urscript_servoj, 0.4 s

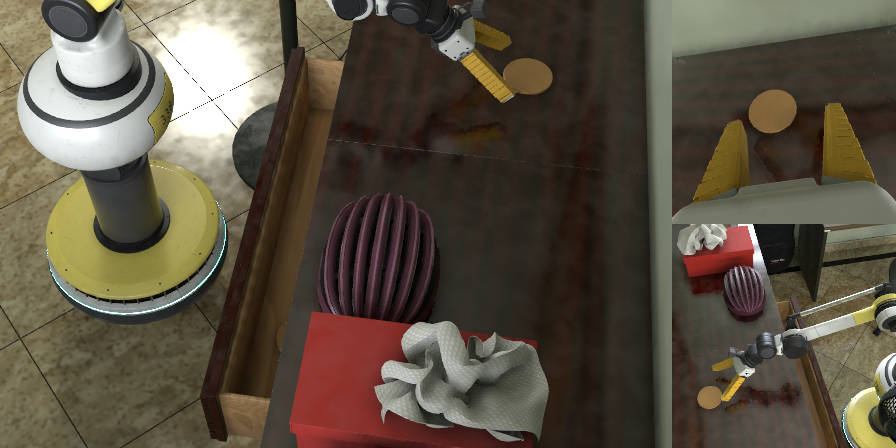R joints 6 41 113 14 43 161, 882 -46 994, 74 9 -66, 12 -99 0, 111. Torso joints 19. Camera 796 -1434 2367, -11 58 -81, 99 16 -1
servoj([0.1040, 0.7077, 1.9681, 0.2396, 0.7517, 2.8151])
rq_move(0)
set_torso([0.019])

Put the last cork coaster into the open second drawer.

servoj([0.0686, 0.8368, 1.8863, 0.2380, 0.7438, 2.8170])
